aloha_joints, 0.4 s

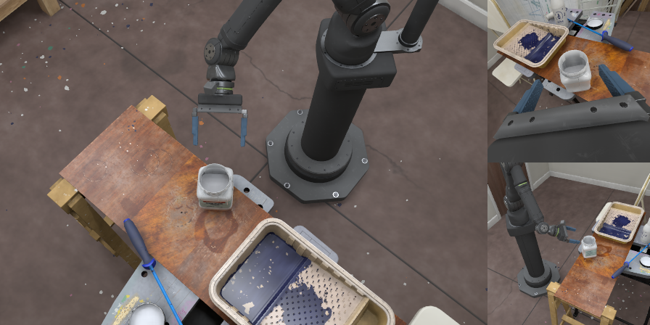R joints -19 33 111 92 52 40, 436 333 185, 10 87 -48, 99 -10 3, 110. Camera 433 886 1350, -4 -39 -92, -100 9 1
[-0.340, 0.579, 1.932, 1.608, 0.905, 0.701, 1.00]

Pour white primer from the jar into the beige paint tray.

[-0.346, 0.598, 1.942, 1.688, 0.902, 0.683, 1.00]
